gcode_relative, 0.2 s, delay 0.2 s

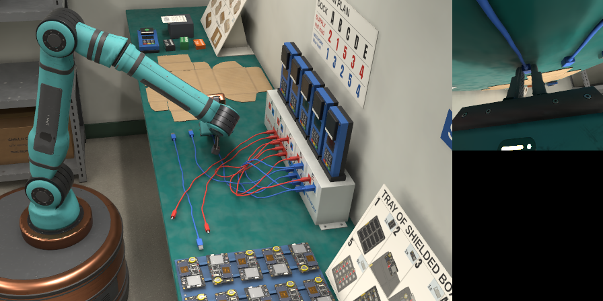R 639 -25 16, 0 75 -67, -100 -1 0, 14. Base. Camera 305 -1656 1098, 19 80 -57, 98 -21 3

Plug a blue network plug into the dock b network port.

G91 G1 X0.6 Y-3.4 Z17.8 A0.2 B0.1 C-3.0 S0.5
